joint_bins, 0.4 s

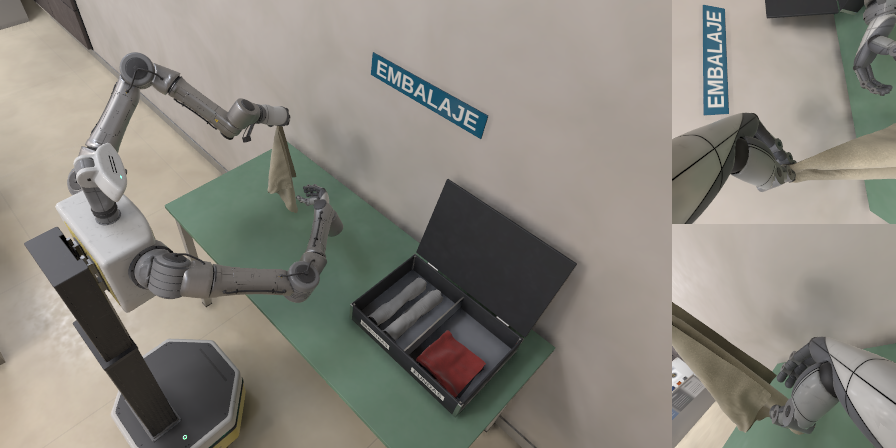R joints 56 40 -54 74 133 -29 11, 748 -28 220, -24 93 -28, 97 25 -1, 34, tips 15 26 134, 24 75 135, 7 76 135, -12 76 131. L joints 129 45 -123 106 54 -53 49, 759 106 492, 50 58 -64, -76 65 0, 0, tips 17 -43 135, 26 -52 135, 8 -52 135, -11 -52 131. Torso joints 792. Base. Camera -143 -1110 1603, 47 47 -75, 72 -69 2

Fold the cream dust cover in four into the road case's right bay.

133 112 140 99 128 99 115 83 128 128 128 128 128 128 128 128 128 128 128 128 124 142 130 134 114 150 113 0 128 128 128 128 128 128 128 128 128 128 128 128 128 128 128 128
